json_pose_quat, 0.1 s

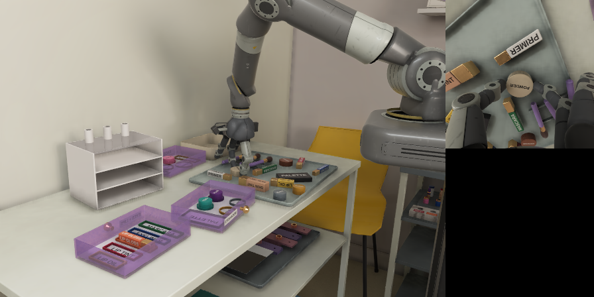R 572 -154 32, 2 -2 -100, 72 -69 3, 53, tips 0 -39 176, 30 120 161, 0 37 178, -30 125 157. Base. Camera 91 1086 460, 38 -88 -26, -92 -40 1
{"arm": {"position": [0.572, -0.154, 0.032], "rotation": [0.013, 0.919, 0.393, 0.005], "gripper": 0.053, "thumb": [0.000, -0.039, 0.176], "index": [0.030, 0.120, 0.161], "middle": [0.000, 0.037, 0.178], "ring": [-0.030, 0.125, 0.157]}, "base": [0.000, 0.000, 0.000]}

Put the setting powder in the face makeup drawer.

{"arm": {"position": [0.572, -0.155, 0.032], "gripper": 0.037, "thumb": [0.000, -0.037, 0.176], "index": [0.030, 0.125, 0.157], "middle": [0.000, 0.034, 0.178], "ring": [-0.030, 0.124, 0.158]}}
